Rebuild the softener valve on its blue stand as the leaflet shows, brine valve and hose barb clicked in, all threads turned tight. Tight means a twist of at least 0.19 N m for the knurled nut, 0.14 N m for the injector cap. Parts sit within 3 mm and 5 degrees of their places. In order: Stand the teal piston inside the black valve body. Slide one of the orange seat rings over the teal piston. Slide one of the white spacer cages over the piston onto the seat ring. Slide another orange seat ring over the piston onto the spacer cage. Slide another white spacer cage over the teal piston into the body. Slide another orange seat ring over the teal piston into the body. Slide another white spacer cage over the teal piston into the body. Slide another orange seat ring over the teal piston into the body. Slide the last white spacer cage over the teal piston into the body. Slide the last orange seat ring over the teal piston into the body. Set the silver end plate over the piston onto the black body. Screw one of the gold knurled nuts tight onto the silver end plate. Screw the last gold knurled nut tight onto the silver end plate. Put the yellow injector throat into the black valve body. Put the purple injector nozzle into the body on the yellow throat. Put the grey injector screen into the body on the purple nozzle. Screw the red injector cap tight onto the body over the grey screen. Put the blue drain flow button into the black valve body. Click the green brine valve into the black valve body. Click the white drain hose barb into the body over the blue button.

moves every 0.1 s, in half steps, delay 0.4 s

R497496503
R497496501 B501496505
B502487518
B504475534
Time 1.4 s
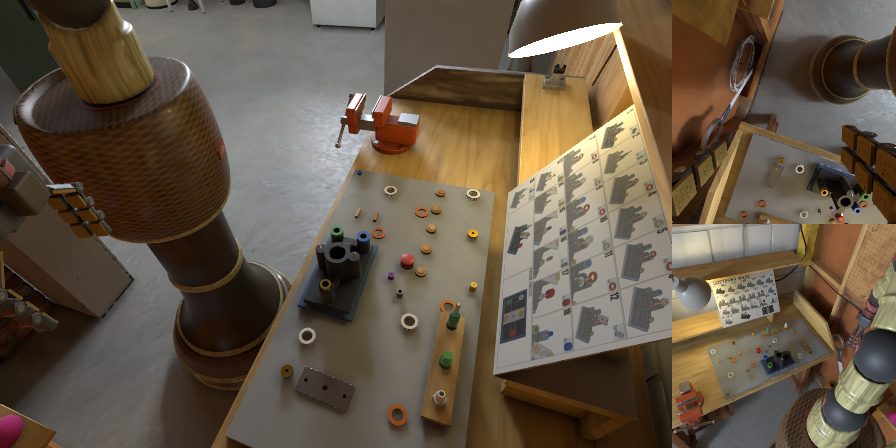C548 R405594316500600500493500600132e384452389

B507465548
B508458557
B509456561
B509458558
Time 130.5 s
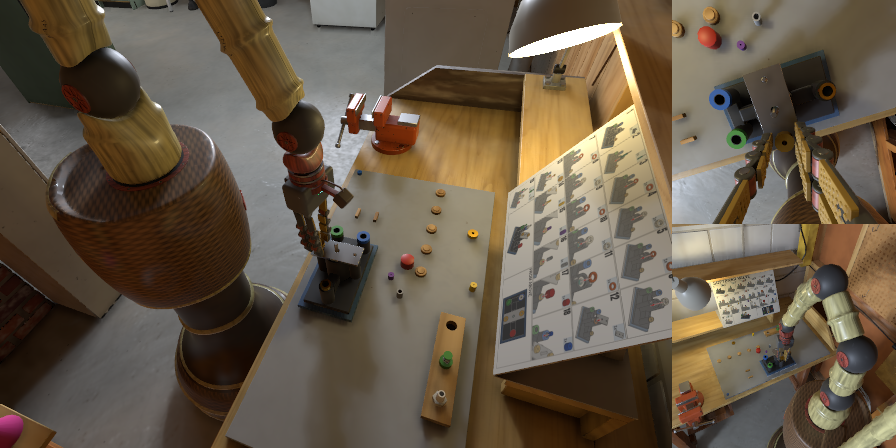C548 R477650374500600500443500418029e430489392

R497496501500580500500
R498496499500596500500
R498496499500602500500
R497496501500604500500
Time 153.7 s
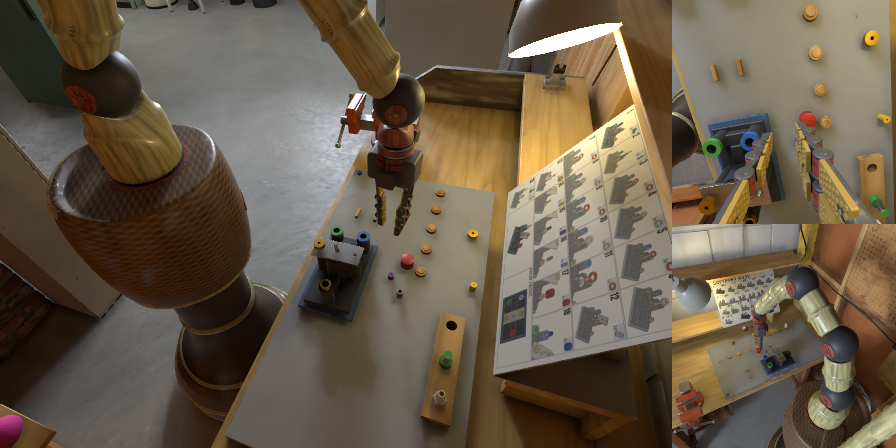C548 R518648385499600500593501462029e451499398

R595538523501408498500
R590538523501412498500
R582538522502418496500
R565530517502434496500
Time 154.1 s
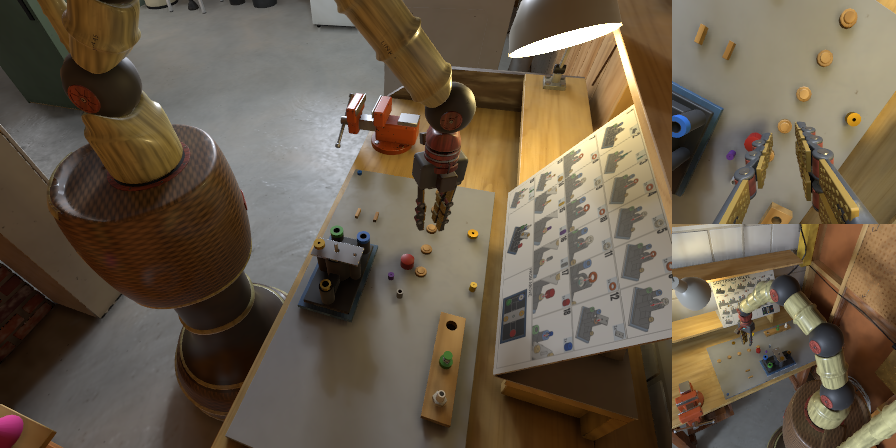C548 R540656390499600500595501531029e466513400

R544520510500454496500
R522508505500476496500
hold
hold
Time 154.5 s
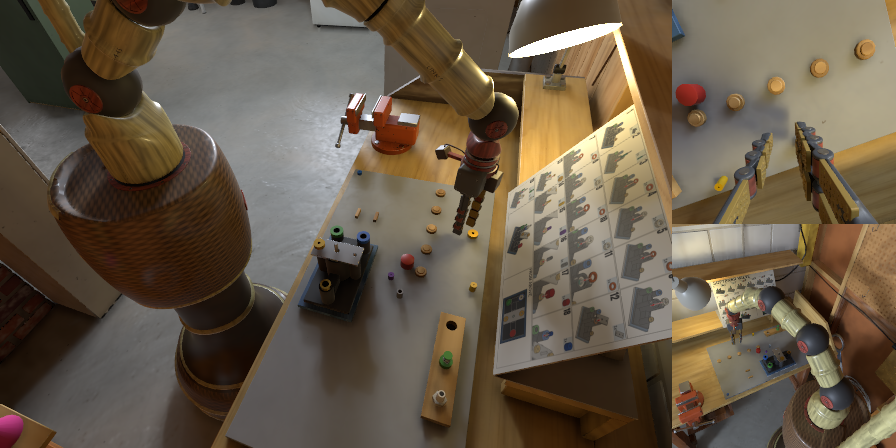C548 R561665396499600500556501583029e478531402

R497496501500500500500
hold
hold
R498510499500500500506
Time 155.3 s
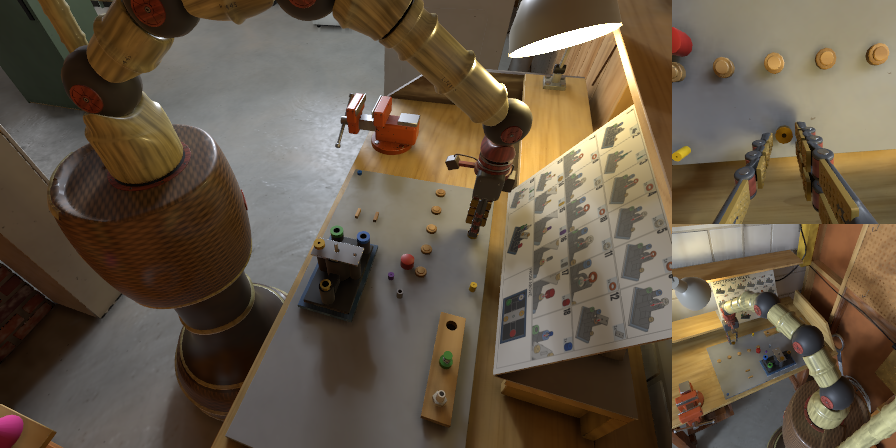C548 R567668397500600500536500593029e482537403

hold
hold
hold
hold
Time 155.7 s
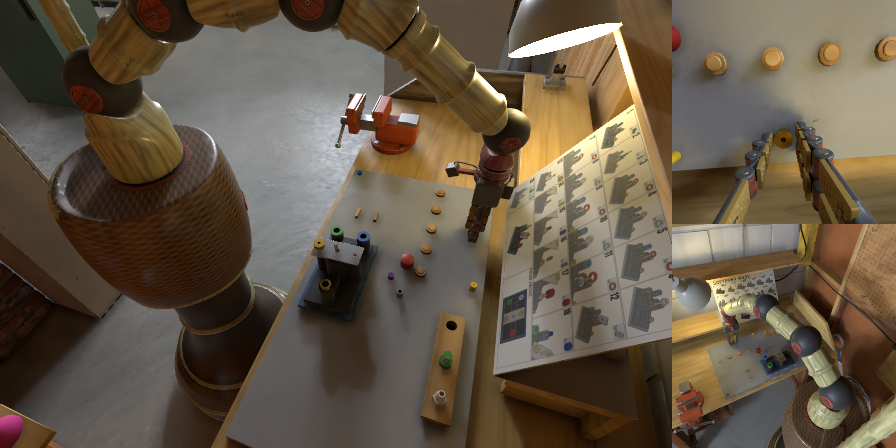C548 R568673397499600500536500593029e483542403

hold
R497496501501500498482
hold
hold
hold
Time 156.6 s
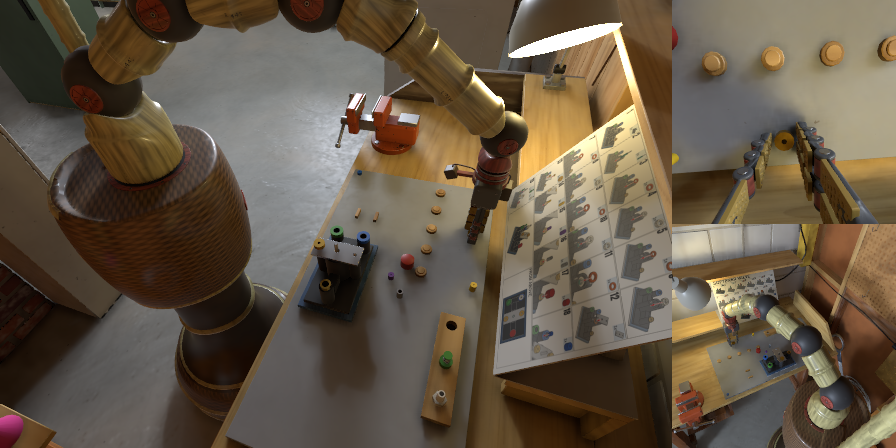C548 R567674397500600500536499593028e483541403

R497496501498500499493
R497496501498500499504
R497496501500500500500
hold
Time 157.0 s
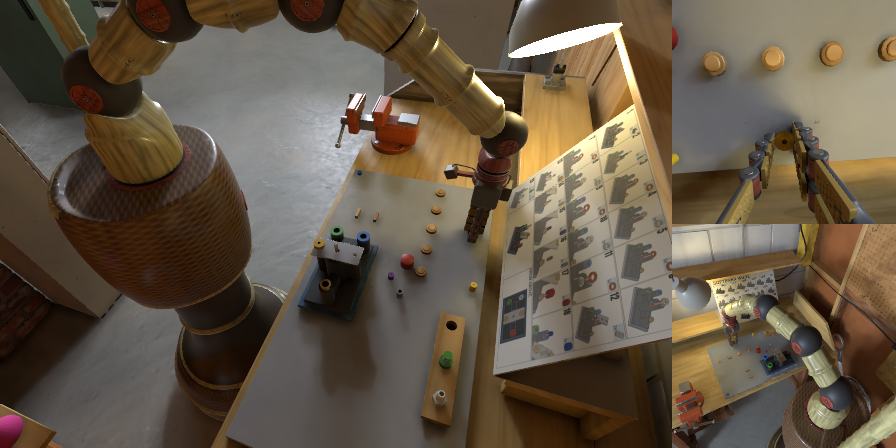C548 R567674397500600500536500593022e483541403

R497496501
hold
hold
hold
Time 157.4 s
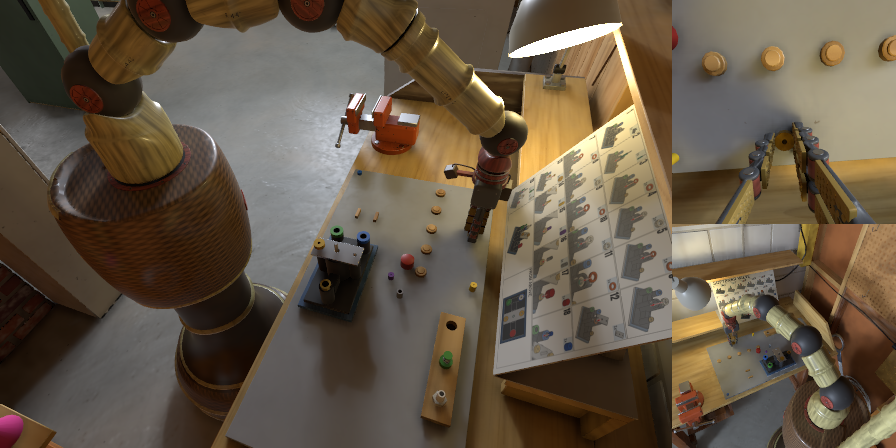C548 R567674397500600500536500593022e483541403

R496478500500488500500
R492458499500474500500
R481440494500454500500
R463432489500436500500
R447430482500422500500
R435434474499416502500
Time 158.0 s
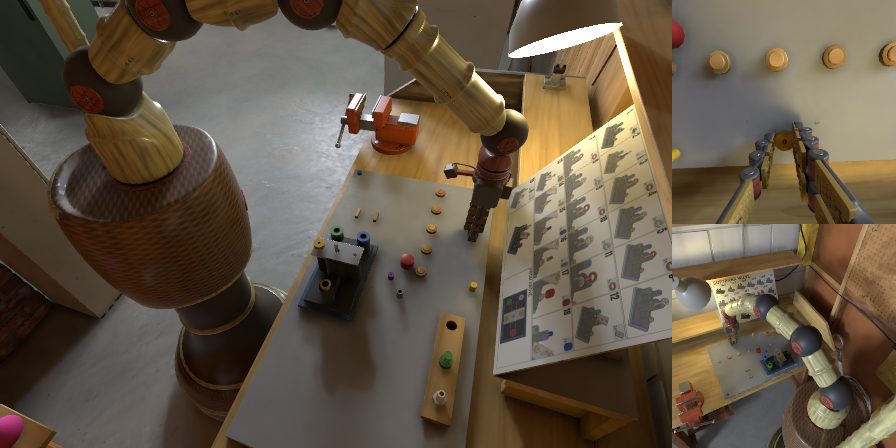C548 R567672397500600500530500595022e483541403

R426444470499412502500
R419452470499412502500
R416460468499412502500
R414464468499412502500
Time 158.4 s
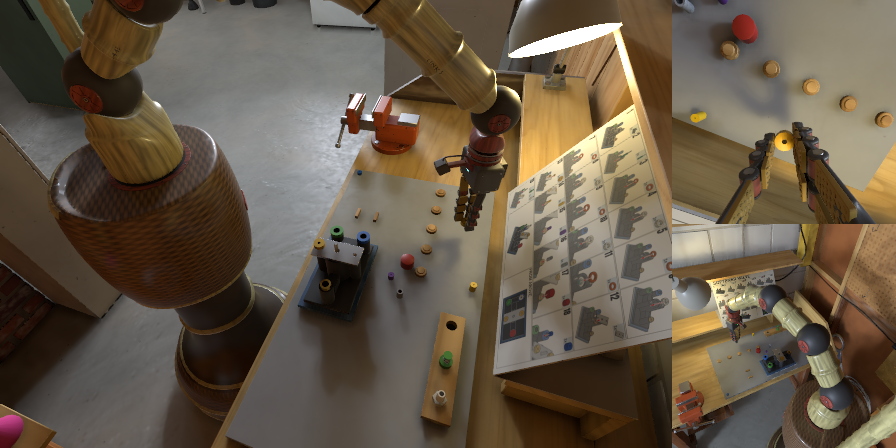C548 R559658394501600500480500598022e476526402

R412470467499412502500
R410474466499410502500
R408480465498410504500
R408482465499412502500
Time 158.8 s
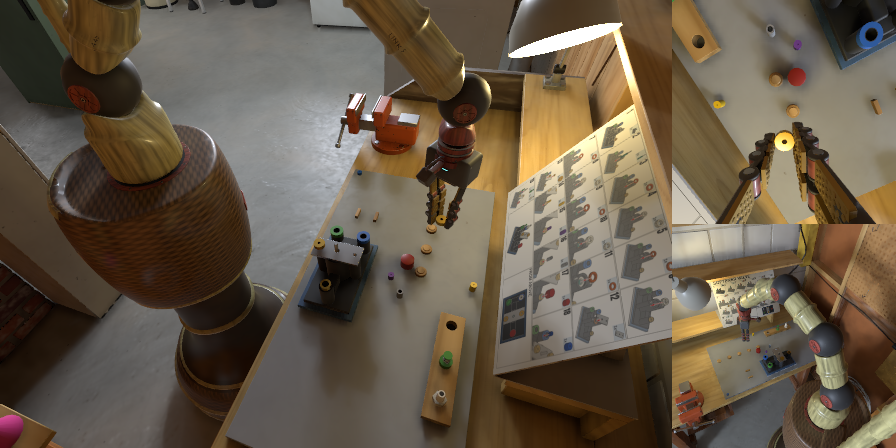C548 R541649386501600500423501564022e464511398

R408488465499412502500
R408494465499412502500
R412502467499416502500
R419506470499422502500
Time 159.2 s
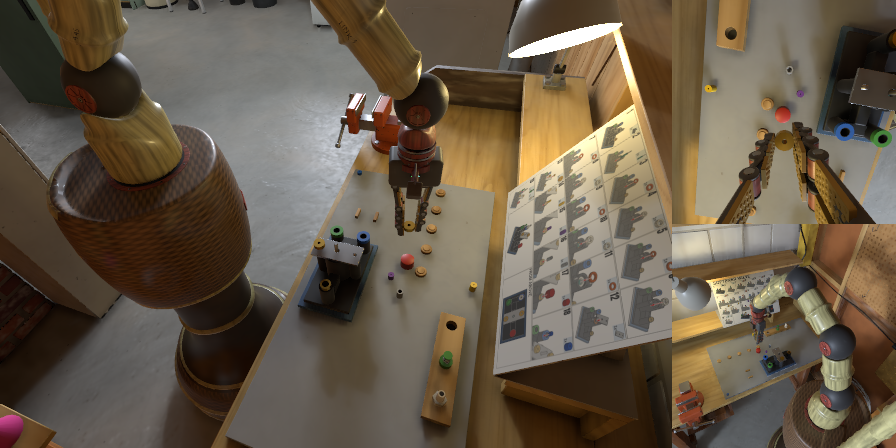C548 R525645380501600500401501511022e453500395

R436508477497436501500
R454508485498454499500
R475504493499476502500
R490500498499492502500
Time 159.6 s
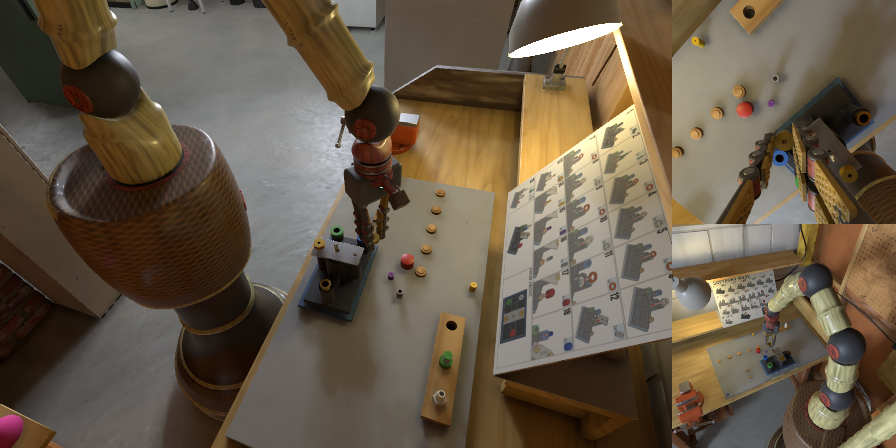C548 R503644371501600501419501442022e442494391

hold
hold
R497502501
R497508501
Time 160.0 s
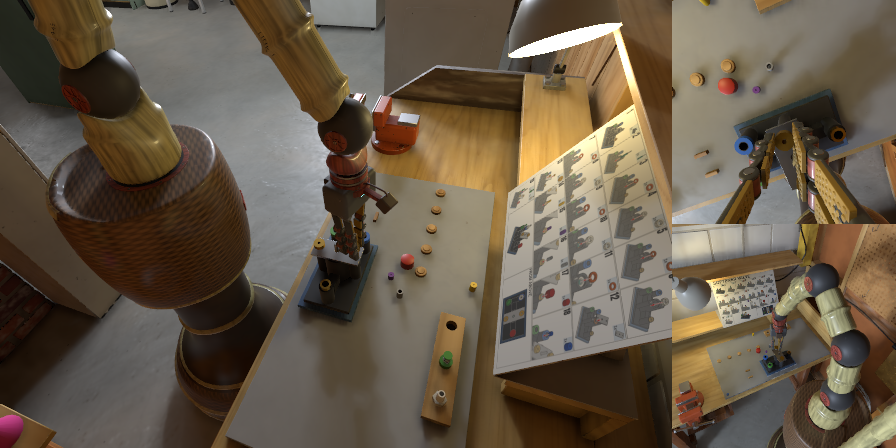C548 R495646368500600500439500421022e438492389

R497510501
R498506499
R497502501
hold
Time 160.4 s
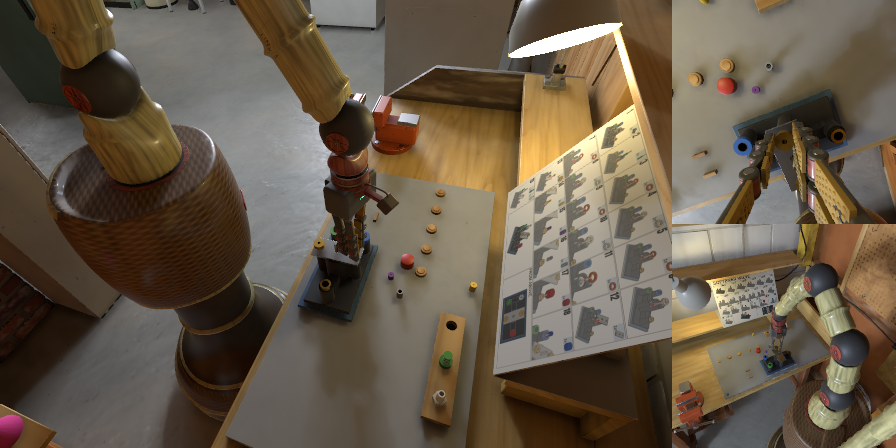C548 R495647368500600500439500421022e438493389

hold
R498496499500524500490
R498496499500550500500
R498498499500574500500
R498498499500594500500
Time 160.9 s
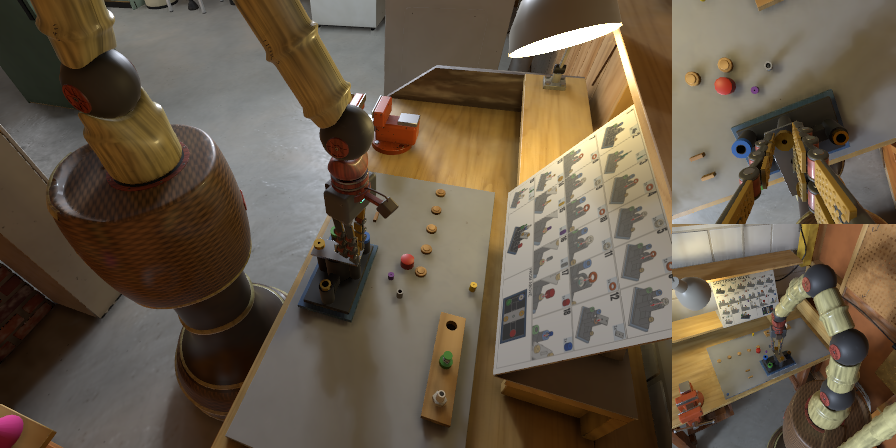C548 R495649368500600500439500421022e440494389

R498498499498604499500
R497498501498606499500
R497498501500606500500
R497496501500606500500
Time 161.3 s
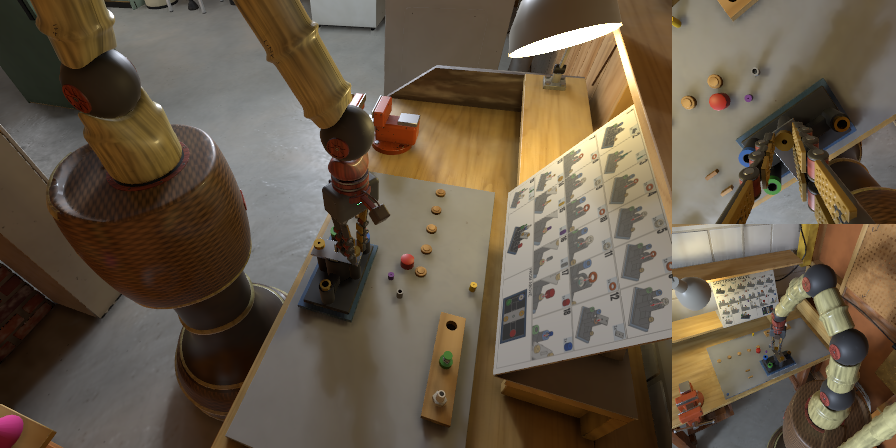C548 R495649368500600500416500446022e440494389

R497498501500604500500
R496498500500604500500
R496496500500606500500
R497496501500606500500
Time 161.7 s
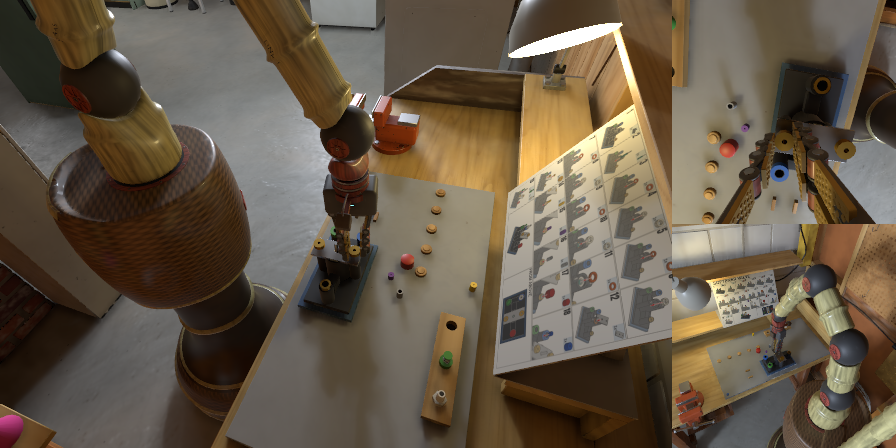C548 R496649368500600500402500521021e440494389

R497496501500604500500
R497496501500604500500
R497498501498604499500
R497498501498604499500
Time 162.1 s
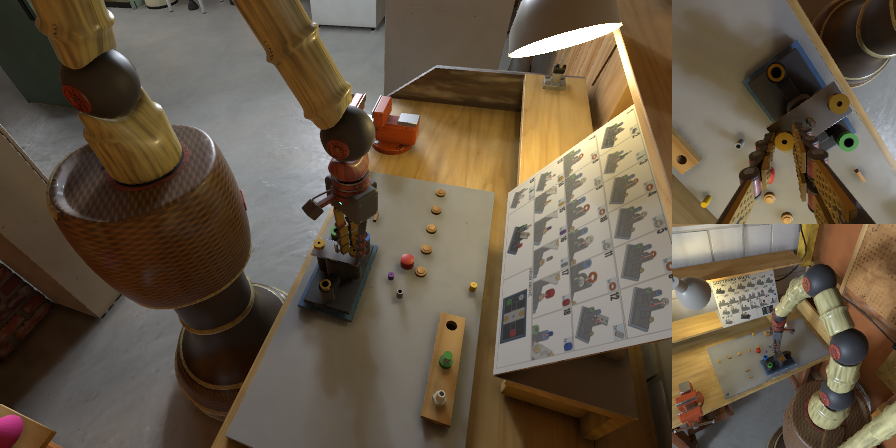C548 R496649368500600500439500579021e440494388

R497496501500606500500
R497496501500606500500
R497496501500604500500
R497496501500604500500
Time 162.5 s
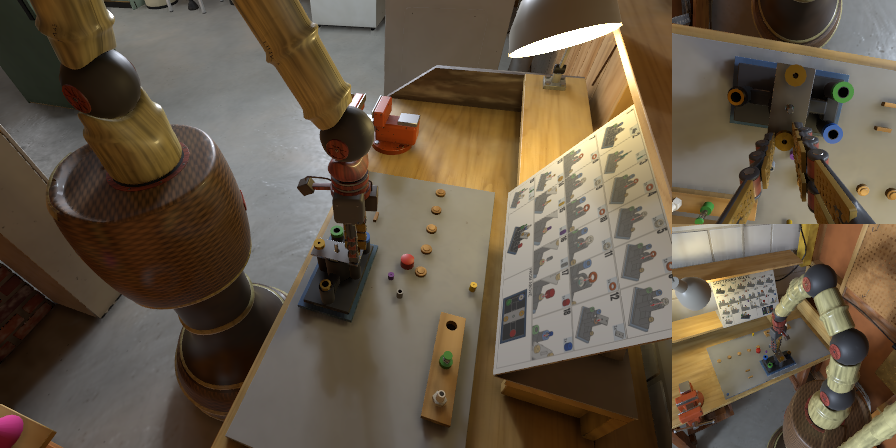C548 R495649367500600500513500599021e440494388

R497496501500604500500
R499498502500604500500
R499496502500606500500
R499496502500606500500
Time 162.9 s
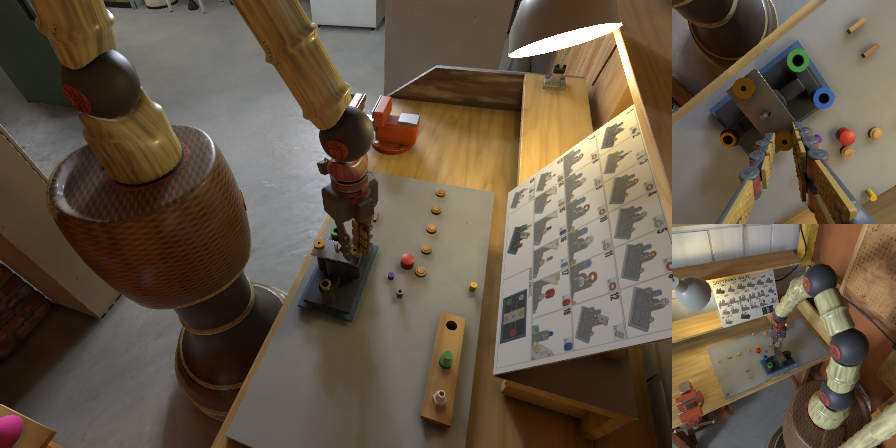C548 R495649367500600500585500552021e440494388

R499496502500604500500
R499496502500604500500
R499498502500604500500
R499498502500604500500
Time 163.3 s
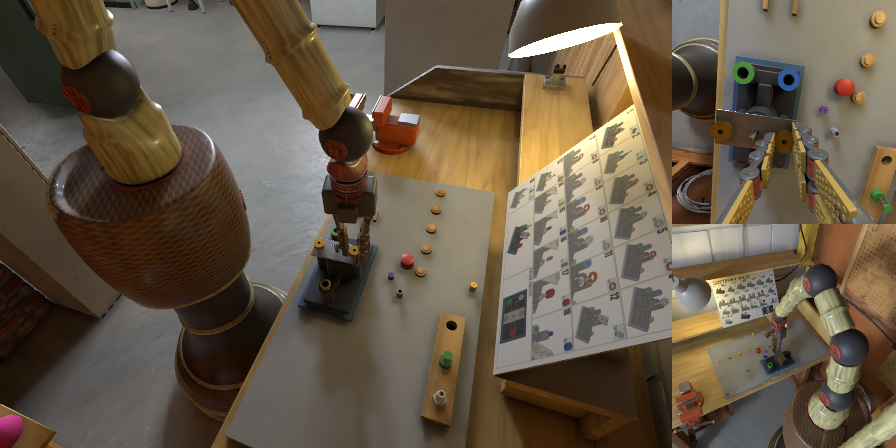C548 R495649367500600500597500476021e440494388

R499496502500606500500
R499496502500598500500
R500496500500560500500
R498496499500522500500
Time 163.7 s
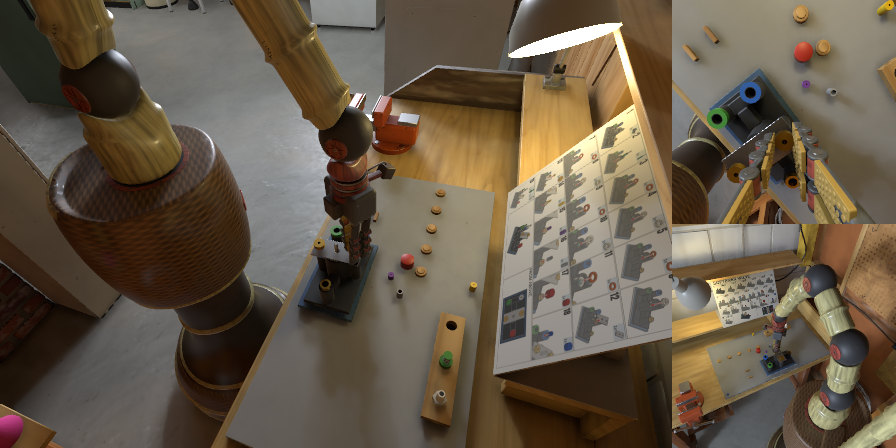C548 R495649368500600500551500414021e440494389

hold
hold
R498496499500498500510
R497496501500496500507
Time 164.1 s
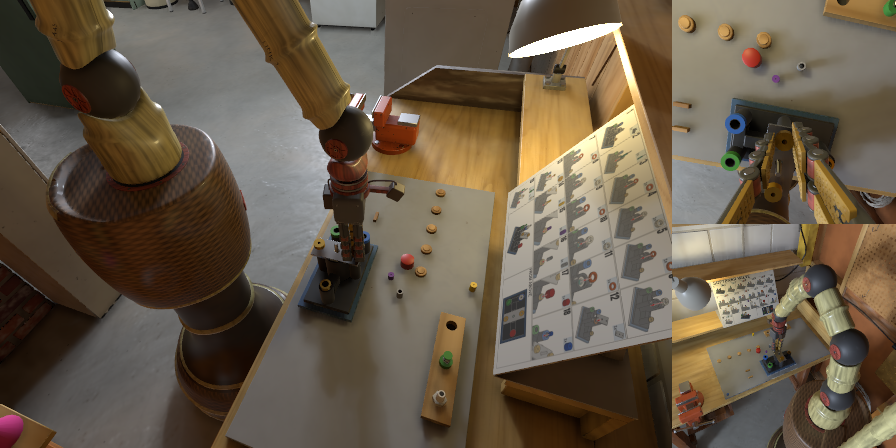C548 R495649368500600500488500401021e440494389

R497496501500490500500
R498498499500480500500
R498498499500462500500
R498498499500440500500
R498498499500418500500
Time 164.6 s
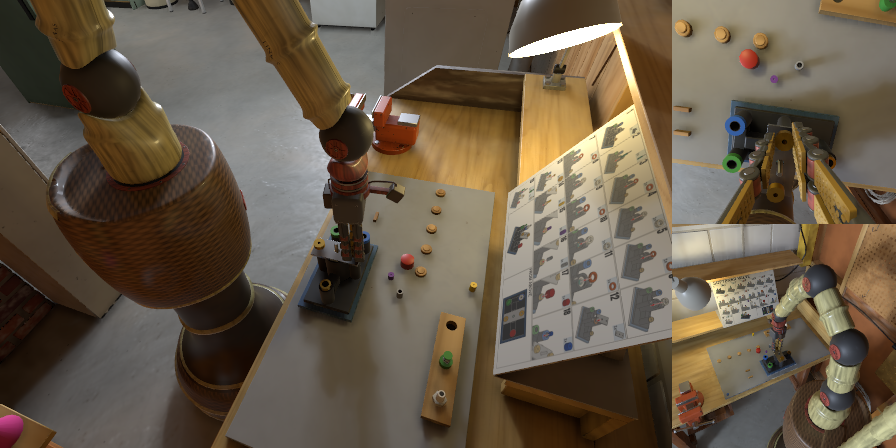C548 R495649368500600500487500401021e440494389

R498498499500404500500
R498498499500396500500
R497496501500396500500
R497496503500396500500
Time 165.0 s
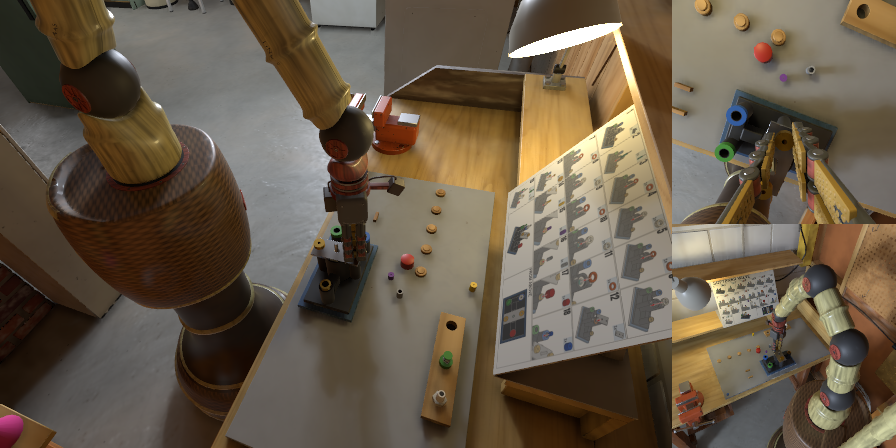C548 R495649368500600500515500401021e440494388

R497496503500396500500
R497496501500396500500
R497496501500396500500
R497496501500396500500
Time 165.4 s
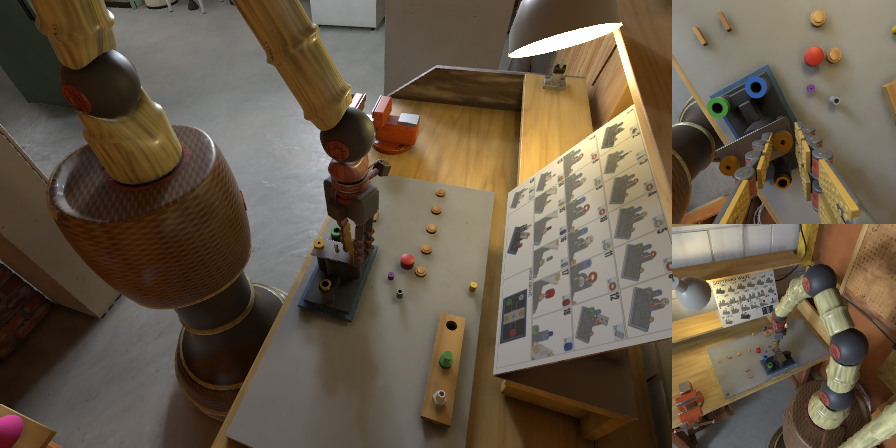C548 R495650367500600500578500438028e440494388

R497496501500396500500
R497496501500396500500
R497498501500398500500
R498498499500398500500
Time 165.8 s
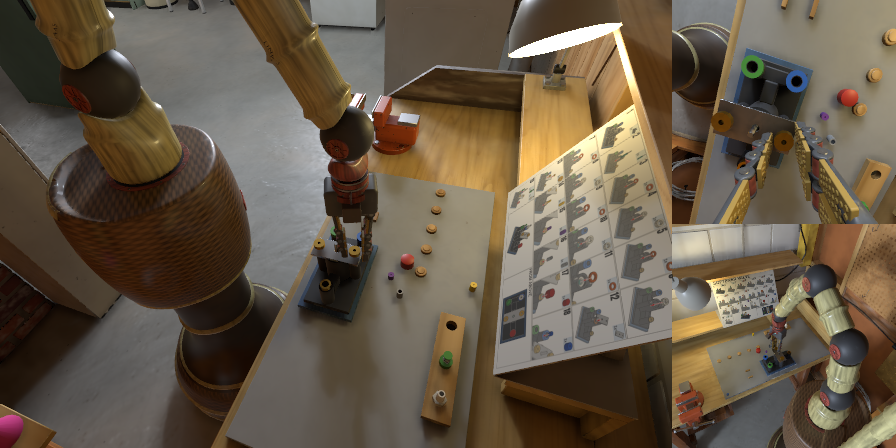C548 R495649368500600500599500512028e440494389

R498496499500396500500
R497496501500396500500
R497496501500396500500
R497496501500396500500
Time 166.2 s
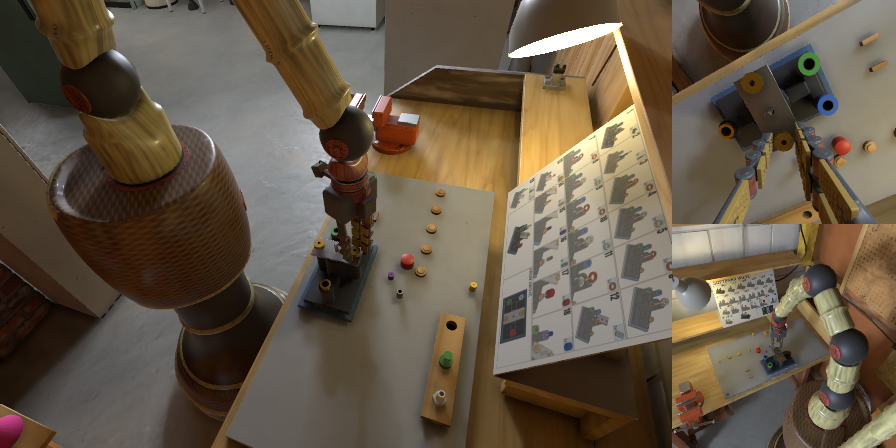C548 R495649368500600500562500578028e440494389

R499496502500396500500
R499498502500396500500
R497498501500396500500
R497496501500398500500
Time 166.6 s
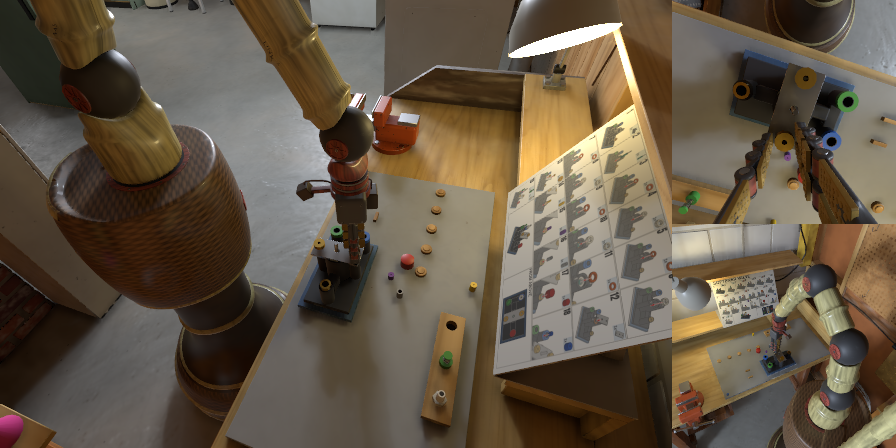C548 R495649367500600500498500600028e440494388

R497496503500398500500
R497496503500396500500
R497496501500396500500
R497496501501396498500
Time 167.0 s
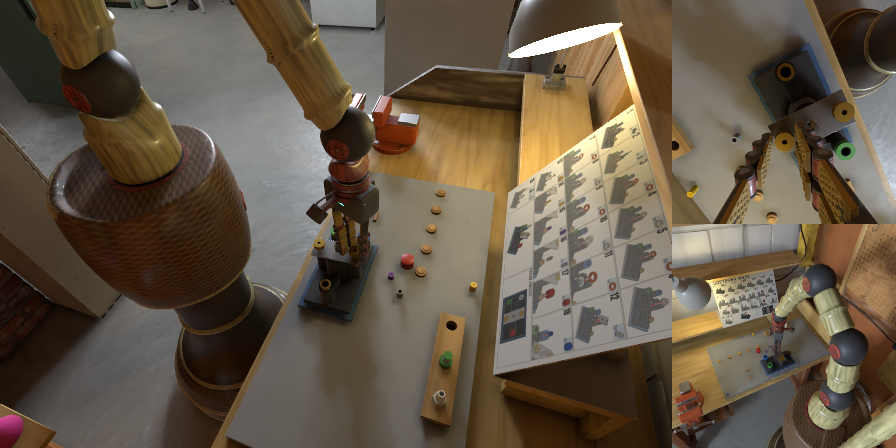C548 R496650367500600500421500562028e440494388

R497498501501396498500
R497498501500396500500
R497496501500404500500
R497496501500440500500
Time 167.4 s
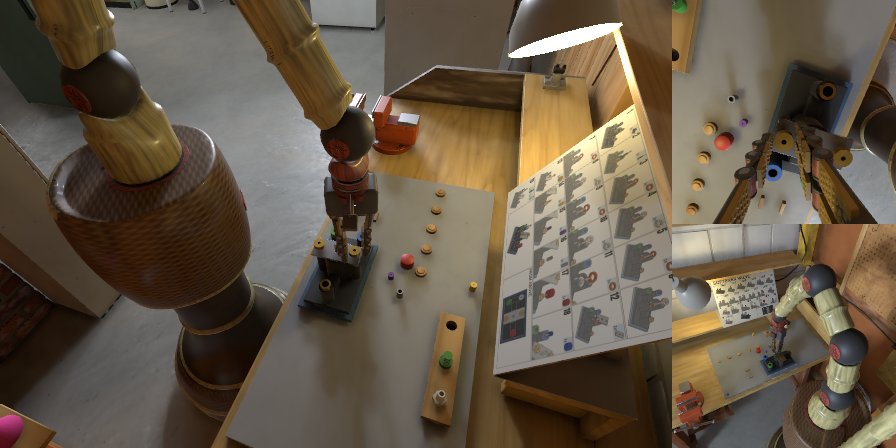C548 R495649368500600500401500488028e440494389

Re494506504
hold
hold
R497496501500500500484
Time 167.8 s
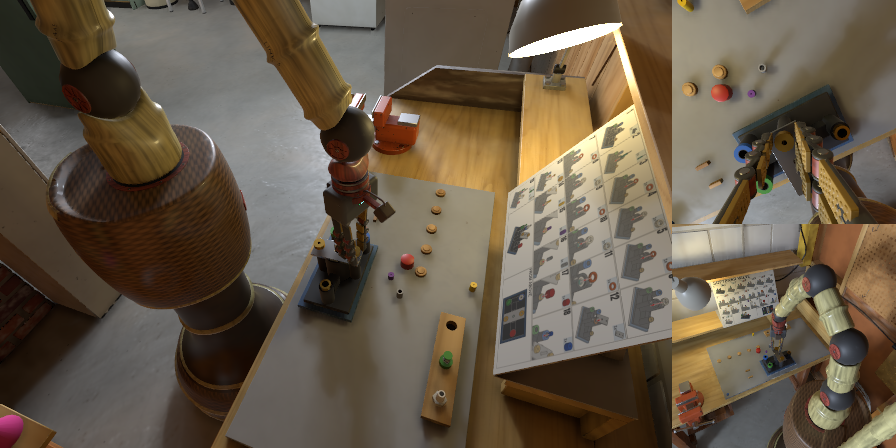C548 R495650368500600500437500423028e440494388

R497496501500502500500
R499496502501510498500
R497496501501520498500
R497498501500538500500
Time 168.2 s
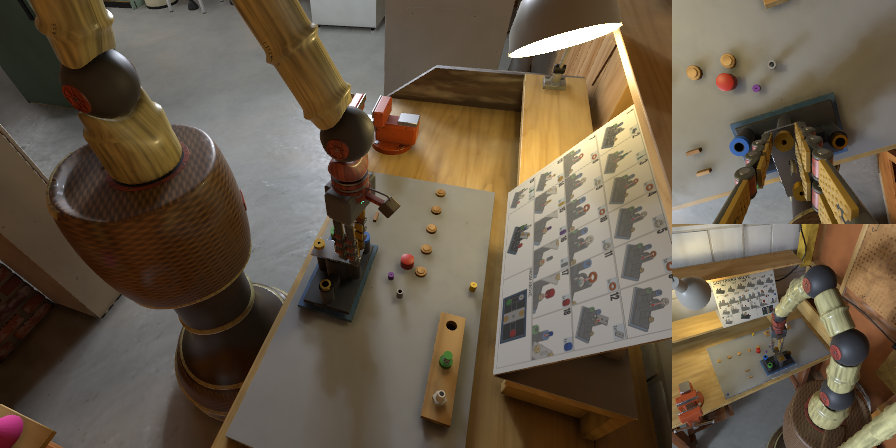C548 R495649368500600500444500417028e439495389

R497498501500558500500
R497496501500578500500
R497496501500594500500
R497496501499602502500
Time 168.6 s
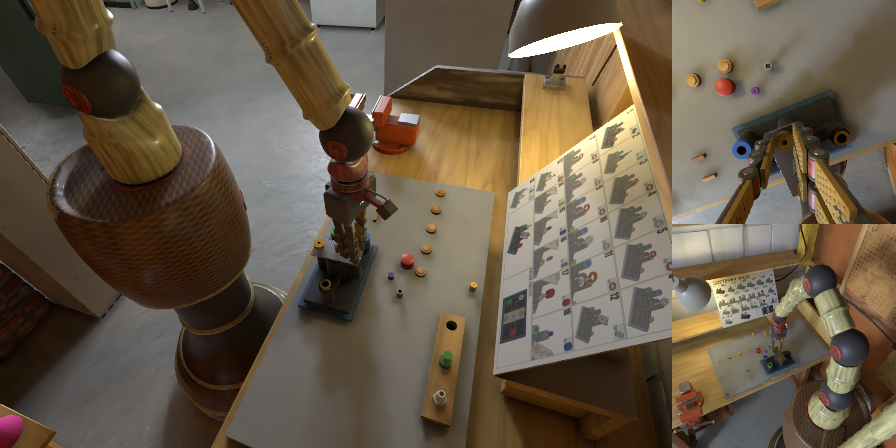C548 R495649368500600501435501424023e439495389

R497496501499604502500
R497496501500604500500
R497496501500604500500
R497496501500604500500
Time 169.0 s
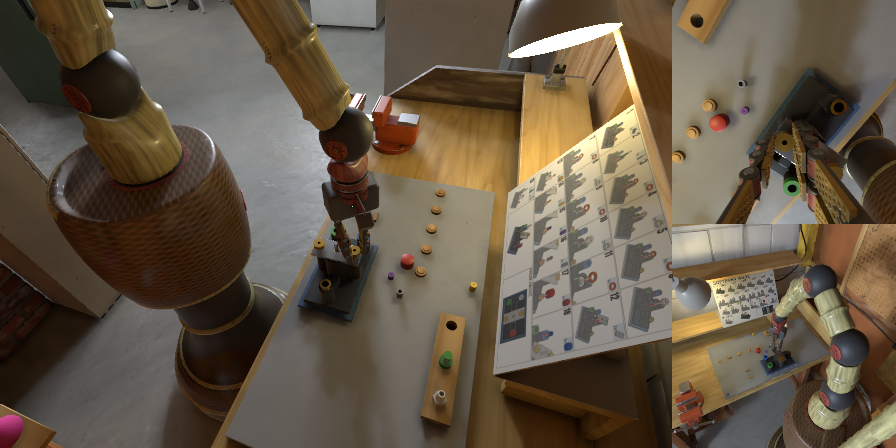C548 R496650368500600500403501476021e439495389

R497496501500604500500
R497496501500604500500
R497496501500604500500
R497496501500604500500
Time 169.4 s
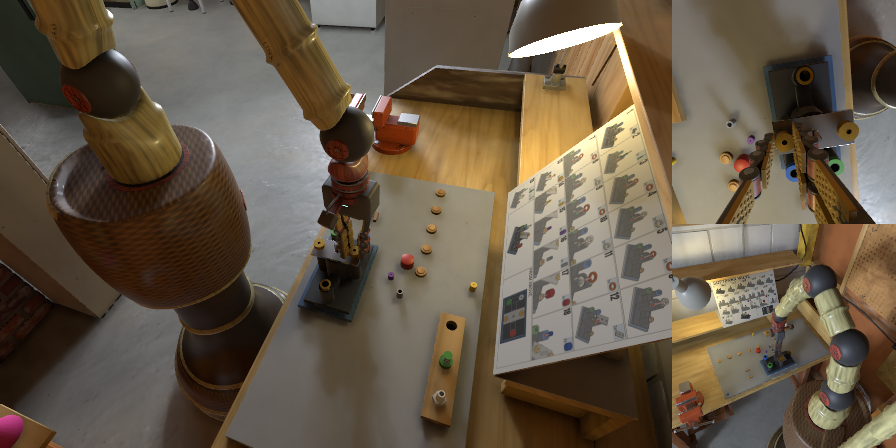C548 R495650367500600500415500552021e439495389

R497496501500604500500
R497496501500604500500
R499496502500604500500
R499496502500604500500
